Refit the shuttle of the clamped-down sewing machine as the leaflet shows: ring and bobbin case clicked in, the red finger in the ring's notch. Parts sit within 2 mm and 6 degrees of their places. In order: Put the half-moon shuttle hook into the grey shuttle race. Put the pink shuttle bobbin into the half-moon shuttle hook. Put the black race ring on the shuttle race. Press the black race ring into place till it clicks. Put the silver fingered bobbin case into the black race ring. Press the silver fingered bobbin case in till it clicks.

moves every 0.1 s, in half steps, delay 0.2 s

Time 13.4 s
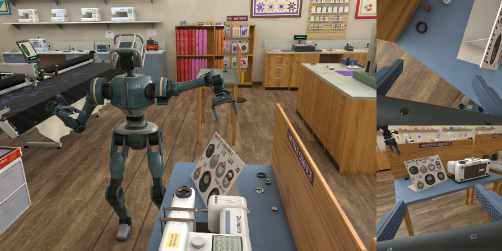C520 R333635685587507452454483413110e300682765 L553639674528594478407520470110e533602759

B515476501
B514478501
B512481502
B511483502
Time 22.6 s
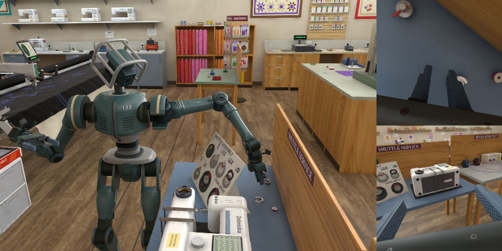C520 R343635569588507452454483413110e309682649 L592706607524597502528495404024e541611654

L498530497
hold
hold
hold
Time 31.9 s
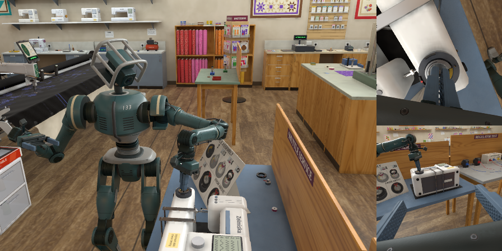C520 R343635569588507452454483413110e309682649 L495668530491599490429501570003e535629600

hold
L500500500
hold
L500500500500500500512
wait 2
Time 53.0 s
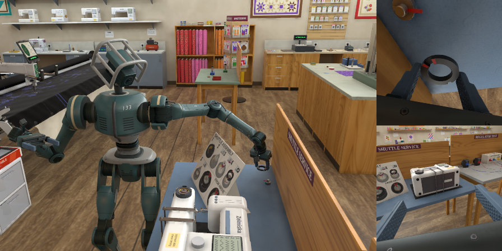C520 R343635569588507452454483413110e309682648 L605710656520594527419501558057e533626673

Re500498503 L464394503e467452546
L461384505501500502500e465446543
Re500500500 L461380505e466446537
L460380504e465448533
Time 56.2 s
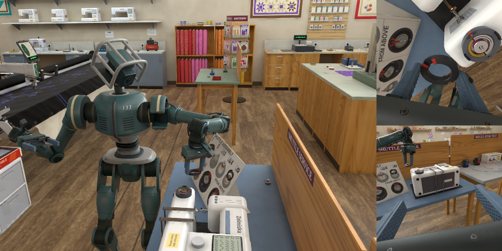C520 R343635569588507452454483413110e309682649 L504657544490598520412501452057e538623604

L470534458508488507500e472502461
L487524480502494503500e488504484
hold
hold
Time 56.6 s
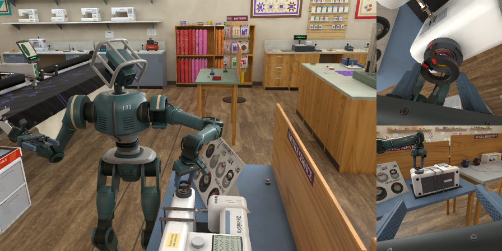C520 R343635569588507452454483413110e309682649 L495664531481594528419501441057e528623587

hold
L502502499
L503506498
L502510499
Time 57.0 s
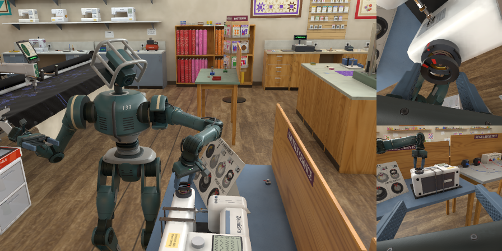C520 R343635569588507452454483413110e309682649 L495665531481594527419501441057e528623587

L500512500
L500512500
L500510500
L500506500498500501500
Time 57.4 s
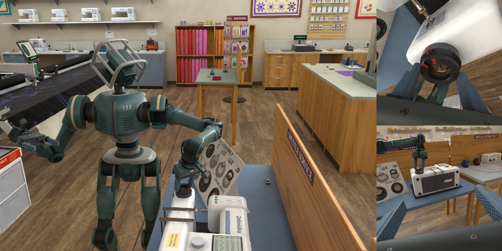C520 R343635569588507452454483413110e309682649 L495666531481594527419501441057e528624587

L500504500
hold
hold
hold
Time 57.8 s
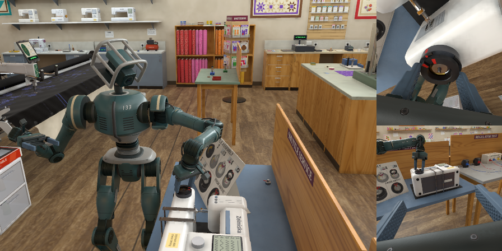C520 R343635569588507452454483413110e309682649 L495668531480594527419500441057e528625587

L500500500500500500510
L500500500500500500508
hold
hold
L500498500495500497500
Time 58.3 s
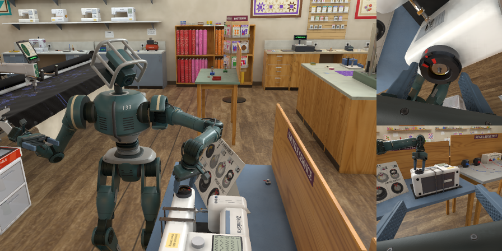C520 R343635569588507452454483413110e309682649 L495668531480594527419500441065e528625587

L502494499486500488500
L502492499476500483500
L500492497474500483500
L502494496474500483500
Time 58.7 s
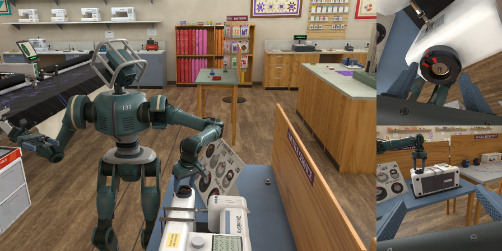C520 R343635569588507452454483413110e309682649 L495667530485597520419500441065e529624588

L502496496475500481500
L502498499482500486500
L500498500491500495500
hold
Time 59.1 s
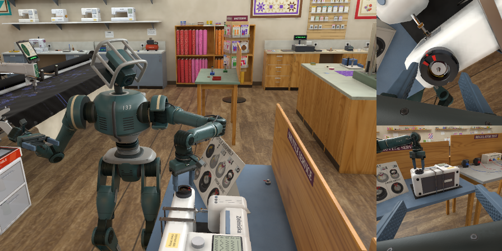C520 R343635569588507452454483413110e309682649 L496666530498600502419500441065e532623593

hold
L500500500500500500474
hold
hold
hold
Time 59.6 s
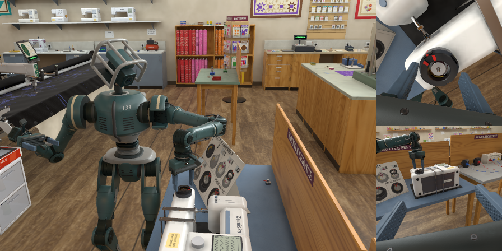C520 R343635569588507452454483413110e309682649 L496666530500600500419499441065e533623594

hold
hold
L500504500
L500510500
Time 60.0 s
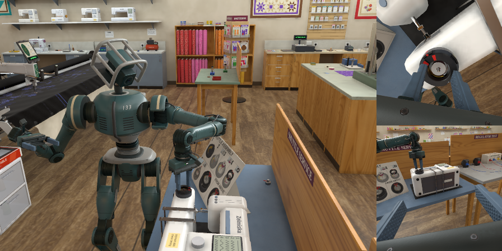C520 R343635569588507452454483413110e309682649 L496666530500600499419499441039e533623594

L500516500
L500518500
L500522500
L500530500
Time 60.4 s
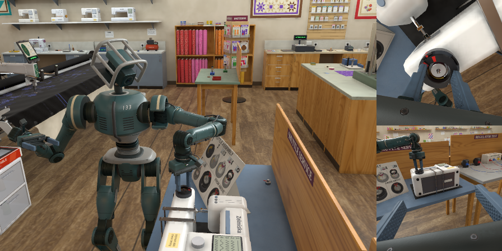C520 R343635569588507452454483413110e309682649 L496668530500600499419499441039e533623594

L501534502
L501536502
L501538502
hold
L500532500
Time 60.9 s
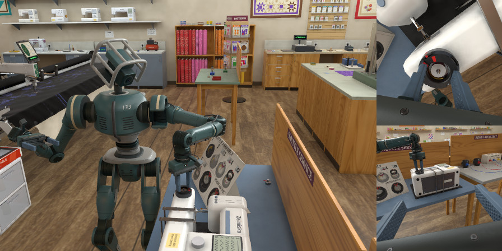C520 R343635569588507452454483413110e309682649 L496668530501600499419500441039e533623594

L501518502
L501504502
L501492502
L500482500
L500478500
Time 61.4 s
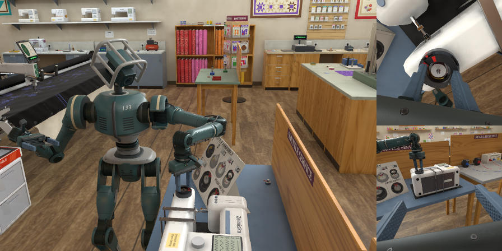C520 R343635569588507452454483413110e309682649 L496668530500600500419500441039e533623594

L500486500
hold
hold
hold
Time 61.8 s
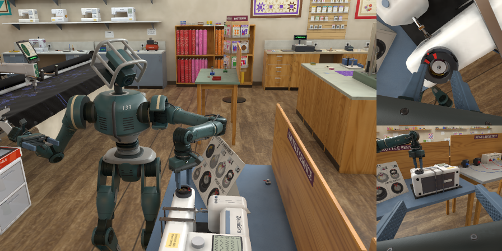C520 R343635569588507452454483413110e309682649 L496664530500600500419499441039e533622594

L513482513499506498500
L532464531498512494492
L556458555495520491500
L574464575493528488500
L585472586493532485500
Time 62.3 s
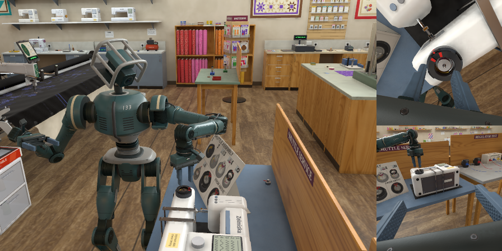C520 R343635568588507452454483413110e309682649 L498662532501600499418500443039e535621597

L586476588495532484500
L589476588498534484500
L589476588498534484500
L587478589499532483500
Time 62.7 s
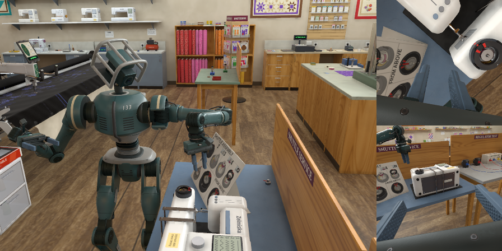C520 R343635569588507452454483413110e309682649 L513655548509599493408506461031e543618619

L587476589500532484500e492496620
L587476589503532485500e483506612
L587478589506532485500
L586478590509532485500
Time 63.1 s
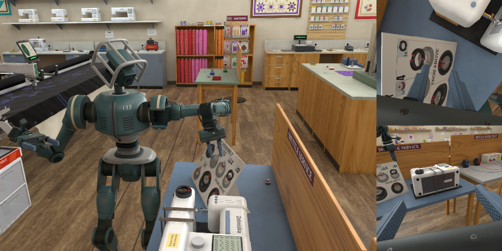C520 R343635569588507452454483413110e309682649 L534649569520597487403518486031e544615645

L587476592510532487500e461480596
L587476592513532487500
L589476591516532488500
L587476589517532489500
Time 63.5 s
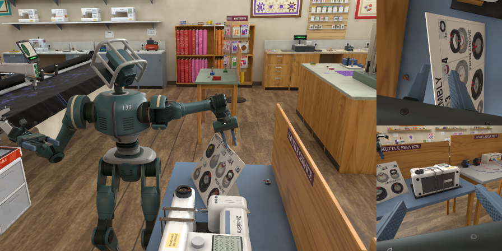C520 R343635569588507452454483413110e309682649 L552644588526596487404528510031e537615667

L587476592518532491500
L585478593518532491500e474496535
L586482590521532491500e481498525
L587498589522534493500
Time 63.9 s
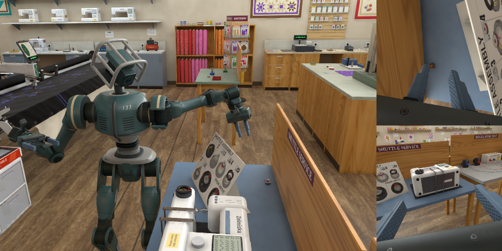C520 R343635569588507452454483413110e309682649 L568640605530595491411532532031e530612679

L588518586525536493500
L579554568523538494500
L565586548523538497500e500518503
L548610523520536500500e506526495
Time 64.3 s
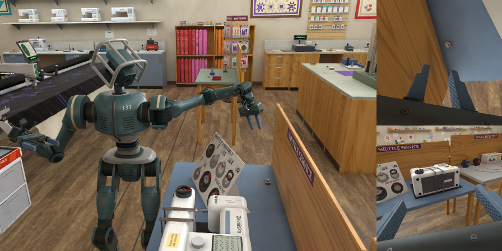C520 R343635569588507452454483413110e309682649 L589639627534594498425529559031e526611684

L534620504517532499500e508530494
L525624496516530500500e513532487
Re501500502 L523624494514528502500e515528480
Re499506498 L523626497515528503500e519530475
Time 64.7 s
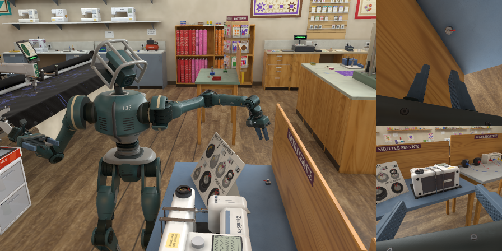C520 R343635569588507452454483413110e309682649 L599657634535594502441520578031e527616684

L523622497514528502500e519530472
Re500500500 L523622497512528503500e523532464
L522612498512526503500e524532459
L519592498510522503500e520526461
